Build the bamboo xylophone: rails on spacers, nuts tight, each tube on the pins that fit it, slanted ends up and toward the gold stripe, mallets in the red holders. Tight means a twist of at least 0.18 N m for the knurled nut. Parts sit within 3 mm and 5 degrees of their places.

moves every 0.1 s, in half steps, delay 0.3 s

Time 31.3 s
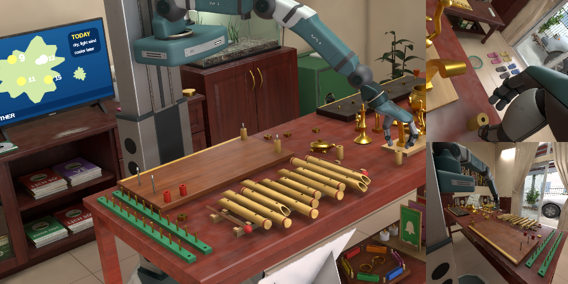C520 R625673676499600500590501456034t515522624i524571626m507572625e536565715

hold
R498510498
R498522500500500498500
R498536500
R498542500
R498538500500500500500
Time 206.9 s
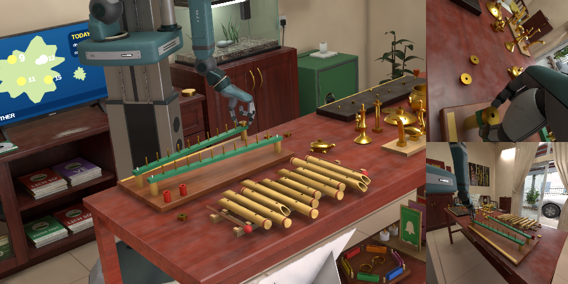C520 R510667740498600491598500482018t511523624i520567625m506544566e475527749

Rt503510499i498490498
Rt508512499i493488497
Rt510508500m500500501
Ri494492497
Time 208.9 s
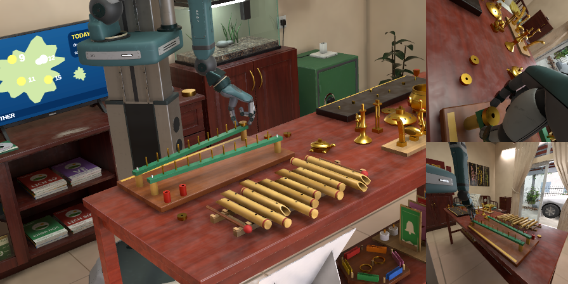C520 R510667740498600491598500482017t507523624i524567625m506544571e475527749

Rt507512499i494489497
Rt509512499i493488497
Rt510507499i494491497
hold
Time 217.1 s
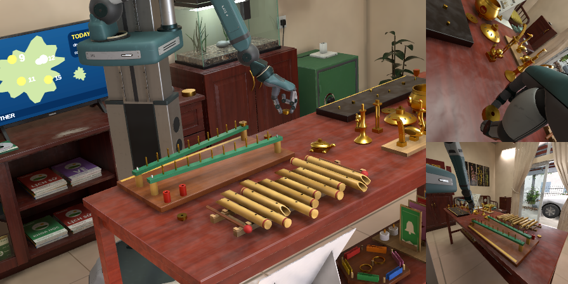C520 R548659747500600500598500480011t515529624i515566625m507544563e478529757

R472496392500520500500
R468498394500520500500
R466500400500520500500
R467502412500518500500
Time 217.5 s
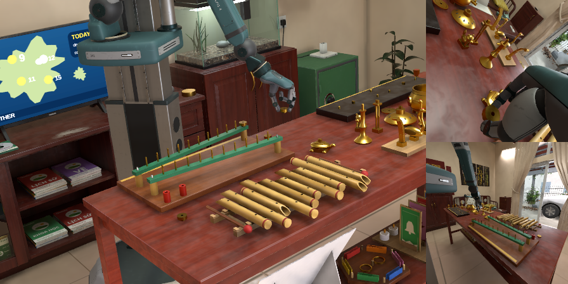C520 R543655726500600500594500467011t515529624i515566625m507544563e474526747

R470506428500514500500
R480512457500508500500
R491518481
R496514494
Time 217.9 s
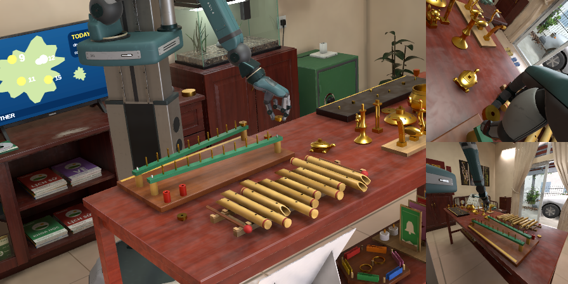C520 R537656709500600501589500455011t515529624i515566625m507544563e470527738

hold
hold
R498498500500500500500
hold
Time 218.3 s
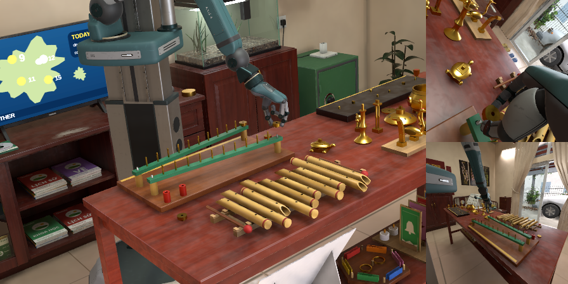C520 R536658706500600500589500454011t515529624i515566625m507544563e470529736

hold
R500510500
R498522498
R498528498
R500524500
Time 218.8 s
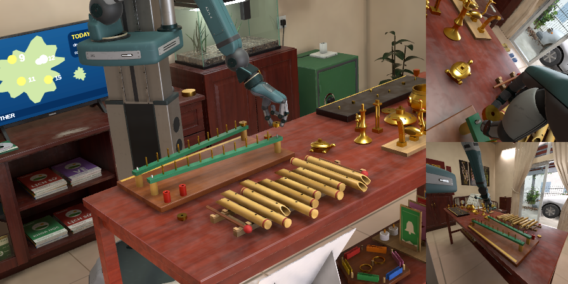C520 R536659706500600500589500454011t515529624i515566625m507544563e471529736

R500516500
hold
hold
hold
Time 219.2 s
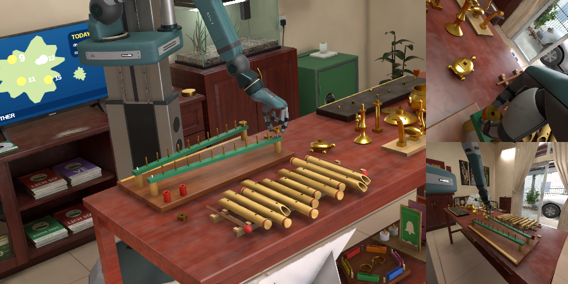C520 R536664706500600500589500454011t515529624i515566625m507544563e472533735

hold
R500502502
R500504500
R498506500
R498506500
R500506500
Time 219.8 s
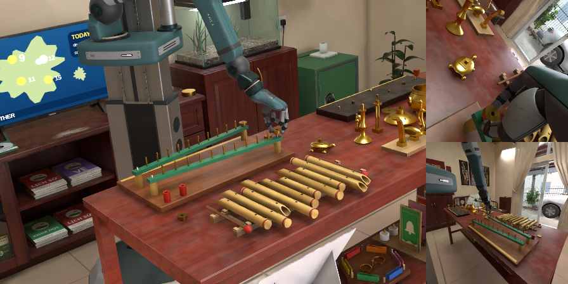C520 R536665706500600500589500454011t515529624i515566625m507544563e472534735

R500504500
hold
hold
hold
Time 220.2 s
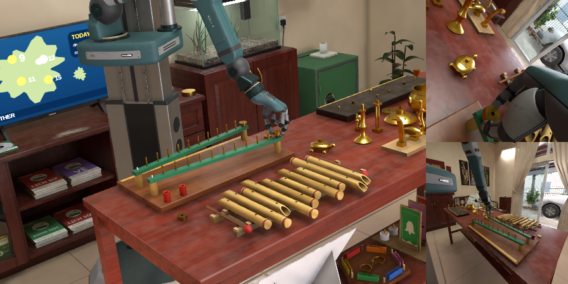C520 R536666706500600500589500453011t515529624i515566625m507544563e472535735

Rt501505499i501495499m500500501
Rt500496500i500504500m500500502
Rt498495500i501505500m500500503
Rt493497500i507503500m500500503
Rt487502500i512498500m500500503
Rt485507500i514493500
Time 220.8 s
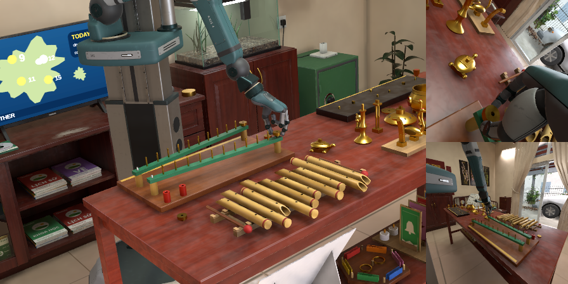C520 R536666706500600500589500453014t515527624i516568625m507544565e472535735

Rt490508500i510492500
Rt498509500i502491499m500500501
Rt506511499i496489498
Rt509512499i493488497m500500501
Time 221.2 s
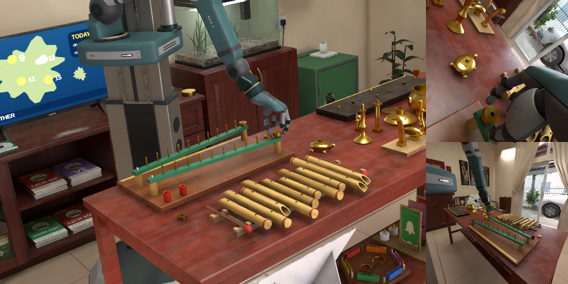C520 R536666706500600500589500453009t500530624i531564625m507544568e472535735

Rt510507499i494492497m500500501
hold
Rt510506499i494493497
Rt511507498i494492497m500500501
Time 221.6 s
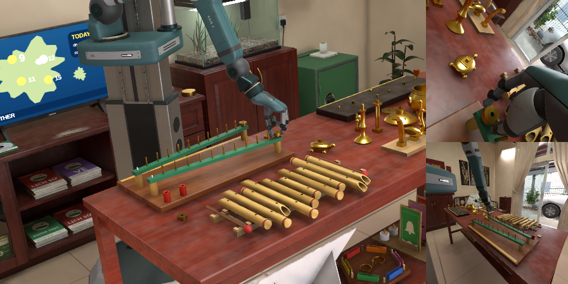C520 R536666706500600500589500453002t502535624i529560625m507544569e472535735

Rt512507497i493492496
Rt513508497i493491497
Rt512510497i493490497
Rt511511497
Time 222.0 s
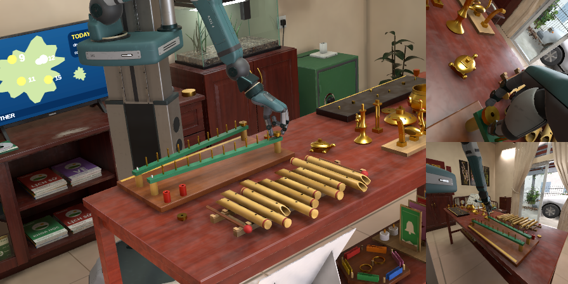C520 R536666706500600500589500454007t505532624i524563625m507544570e472535735

Rt509513496
Rt505499499i498501499
Rt503496499i498504499
hold
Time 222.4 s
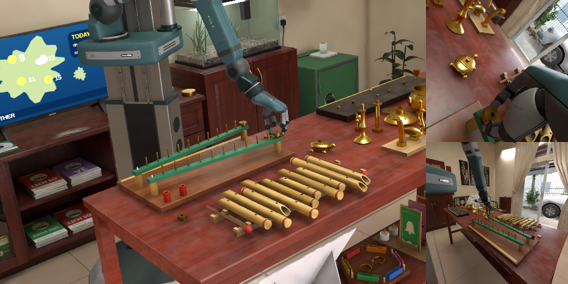C520 R536666706500600500589500453011t514529624i516566626m507544570e472535735

Rt496498500i504502500
Rt489501500i511499500
R500500500t484505500i515495500
Rt485508500i513493500
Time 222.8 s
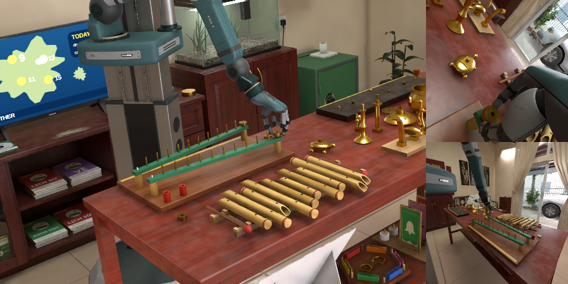C520 R536666706500600500589500454017t516525624i515570625m507544570e472535735

Rt494509500i506492500
Rt503511500i498490499
Rt509512499i494488497
Rt510508499i494491497
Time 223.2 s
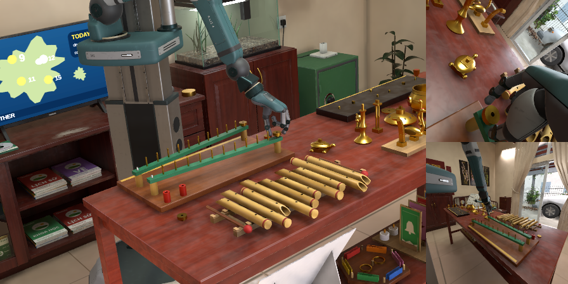C520 R536666706500600500589500454007t499532624i532563625m507544570e473535735

Rt510507499
Rt510507499i494492497
Rt511507498i494492497
Rt512508498i493492497
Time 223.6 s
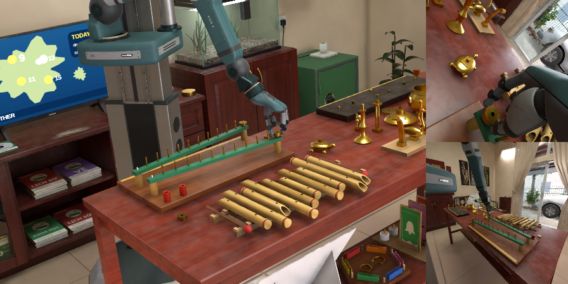C520 R536666706500600500589500454003t502534624i529560625m507544570e473535735

Rt512509497i493492496
Rt512510496i493491496
Rt511511496i495490496
Rt509512496i497489497
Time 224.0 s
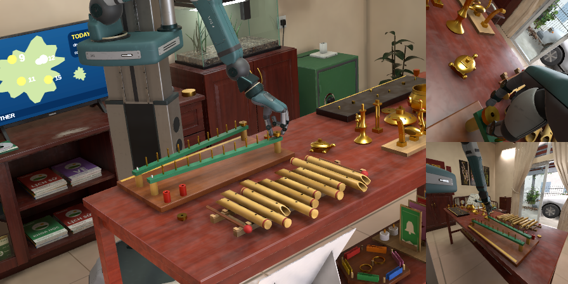C520 R536666706500600500589500454008t507531624i524563626m507544570e473535735

Rt504499500i497500500
Rt502497500i498503500
Rt502495500i499505500
Rt499496500i502503500
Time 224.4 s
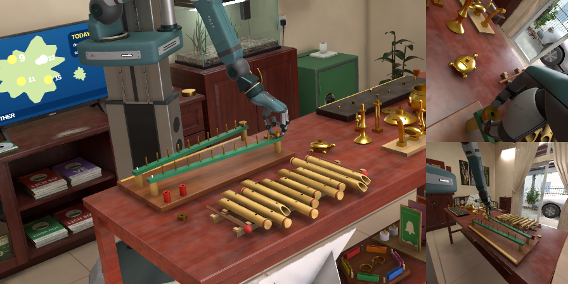C520 R536666706500600500589500454010t515529624i516565625m507544570e473535735

Rt492499500i508501500
Rt485504500i514496500
Rt484508500i515493500
Rt490509499i509492499
